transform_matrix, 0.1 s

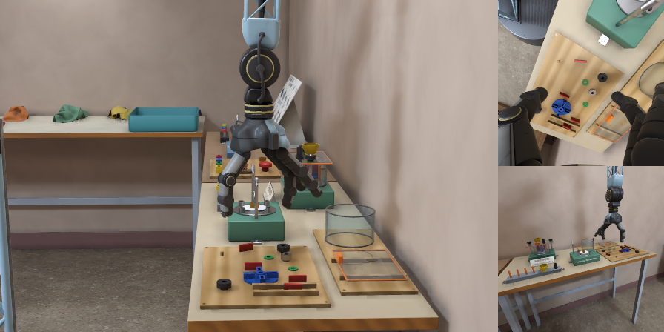R 468 -311 121, 1 1 -100, 98 19 1, 119, tips 0 -74 176, 30 125 157, 0 68 178, -30 124 157. Camera 4 -1648 484, 31 93 -20, 95 -31 0
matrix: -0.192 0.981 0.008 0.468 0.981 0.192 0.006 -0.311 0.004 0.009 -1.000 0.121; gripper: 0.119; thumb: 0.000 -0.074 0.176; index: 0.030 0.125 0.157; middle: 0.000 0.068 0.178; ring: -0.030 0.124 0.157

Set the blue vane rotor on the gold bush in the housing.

matrix: -0.009 1.000 0.017 0.451 1.000 0.009 0.002 -0.370 0.002 0.017 -1.000 0.093; gripper: 0.103; thumb: 0.000 -0.067 0.176; middle: 0.000 0.057 0.178
